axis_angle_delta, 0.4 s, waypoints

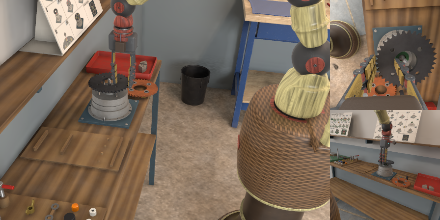R 638 -13 147, 0 1 -100, 100 -2 0, 45. Base. Camera 373 1166 800, 7 -84 -54, -99 -12 6

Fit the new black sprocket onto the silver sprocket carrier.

position: 0.0 0.1 -0.6; rotation: -0.29 -0.92 -0.24 1.1; gripper: 3.5
base: 0.0 0.0 0.0
